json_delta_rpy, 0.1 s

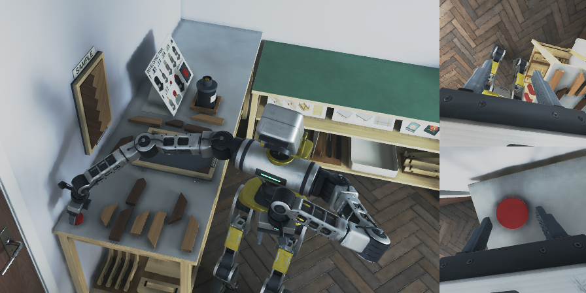R 394 -706 37, 7 -25 -97, -96 -26 0, 77. L 340 100 343, 0 0 -100, 26 -97 0, 69. Base. Camera 1161 239 1506, -67 -29 -68, -45 89 6

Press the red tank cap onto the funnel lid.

{"right": {"position": {"x": 0.9, "y": -0.7, "z": -5.9}}}
